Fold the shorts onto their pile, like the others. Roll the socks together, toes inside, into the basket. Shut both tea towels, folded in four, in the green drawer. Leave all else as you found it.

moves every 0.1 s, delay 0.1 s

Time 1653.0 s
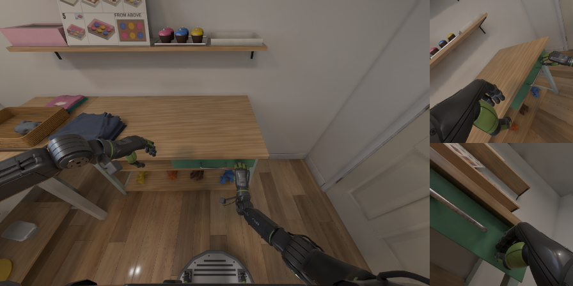C546 R531670365498541591500409541005t515537625i521559626m504556625r488557622l472559609e563628260 L438608331509598515452518414038t515480624i521427626m505426625r487427622l472425609e369562249 E500546

R501498504i501512503
hold
hold
R502497498500501500500t500498500i501513502m500502500r500502500l500501500
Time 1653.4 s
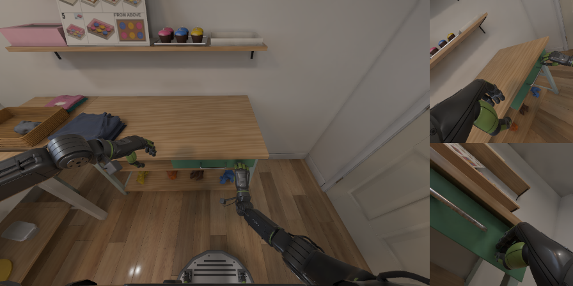C546 R531670365499541591499409541005t515537625i521558626m504556625r488557622l472559609e563629259 L438608331509598515452518414038t515480624i521427626m505426625r487427622l472425609e369562249 E500546

R502497491t500486500i501526501m500512500r500511500l501509500
R502498485t500475500i501535497m500525500r500525500l500521500
R502498482t500475499i500538492l500522501
R501497479i499513497m500515500l500516500
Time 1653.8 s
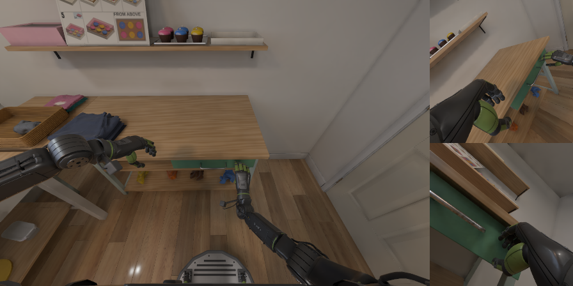C546 R532670360499541591500409541047t515519625i522589626m504575626r487575622l473575610e565630254 L438608331509598515452517414038t515480624i521427626m505426625r487427622l472425609e369562248 E500546

R501495478t500493500i499493501m500507500r500507500
R502494478i499485503m500504500l500504499
R501494479i500490501r500503500l500503499
R501494479
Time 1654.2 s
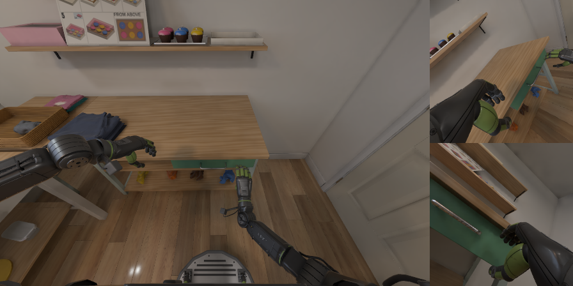C546 R532668351499541591500409541063t515508625i521588625m504585625r487585622l473587610e569631246 L438608331509598515452517414038t515480624i521427626m505426625r487427622l472425609e369562248 E500546

R502492479500500500500
R506487481498499500500e512499474
R509481483495498500500e516497471
R510479484494497500500
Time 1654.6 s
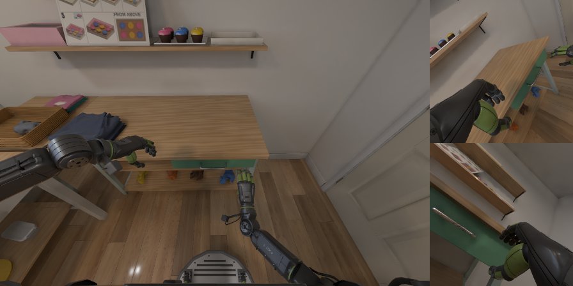C546 R533662342498545589499410545062t515508625i521586625m504585625r487586622l473588609e576631233 L438608331509598515452517414038t515480624i521427626m505426625r487427622l472425609e369562248 E500546

R510478484495497500500
R510478484495497500500
R510478484495497500500
R510479485495497499500
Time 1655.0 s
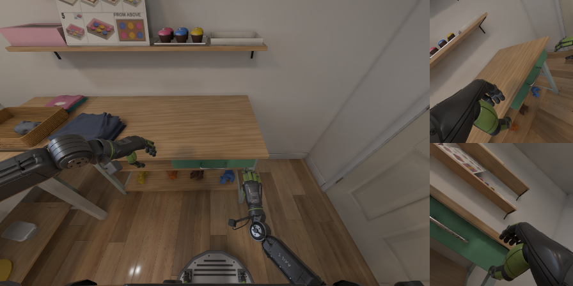C546 R536655336494551586497414551062t515508625i521586625m504585625r487586622l473588609e582629224 L438608331509598515452517414038t515480624i521427626m505426625r487427622l472425609e369562249 E500546

R510479486494497499500
R510478490493497499500
R510476495493497499500
R509475498493496499500e509495493
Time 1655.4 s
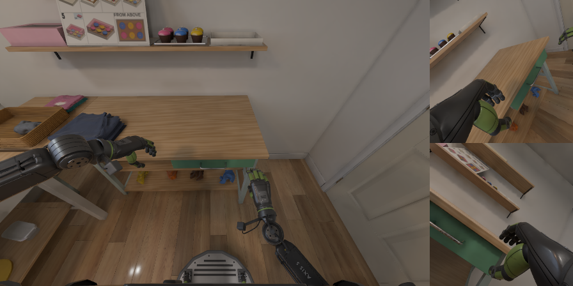C546 R540646331491559580493420559062t515508625i521586625m504585625r488586622l473588609e585626214 L438608331509598515452517414038t515480624i521427626m505426625r487427622l472425609e369562249 E500546

R508475499493496499500e533488509
R508476499493495499500e547481521
R508478498492495499500e550475526
R508477498492496499500e547472528
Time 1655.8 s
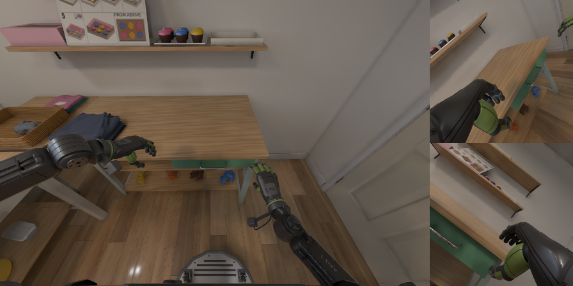C546 R543635330487567573487426566062t515508625i521586625m504585625r488586622l473588609e596620216 L438608331508598515452517414038t515480624i521427626m505426625r487427622l472425609e369562249 E500546

R508477498492496499500
R506484498494497499500
hold
hold
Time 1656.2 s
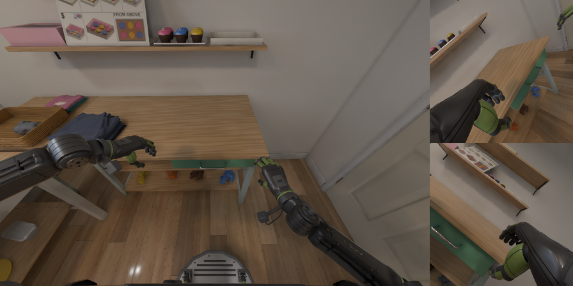C546 R546628328485575565482433572062t515508625i521586625m504585625r488586622l473588609e613609226 L437608331508598515452517414038t515480624i521427626m505426625r487427622l472425609e369562248 E500546

hold
hold
hold
hold
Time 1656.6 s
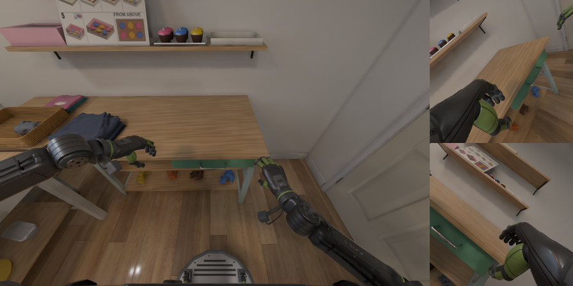C546 R546628329485575565482433572062t515508625i521586625m504585625r488586622l473588609e613609227 L437608331508598515452517414038t515480624i521427626m505426625r487427622l472425609e369562249 E500546

hold
hold
hold
hold
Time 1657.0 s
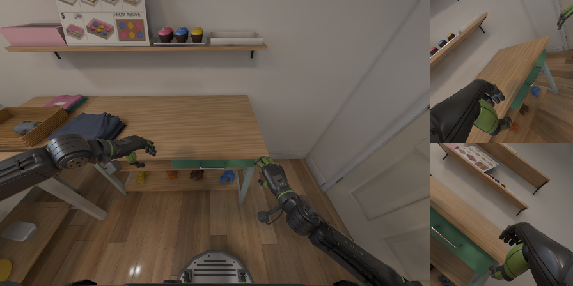C546 R546628329485575565482433572062t515508625i521586625m504585625r488586622l473588609e613609227 L437608331508598515452517414038t515480624i521427626m505426625r487427622l472425609e369562248 E500546

done
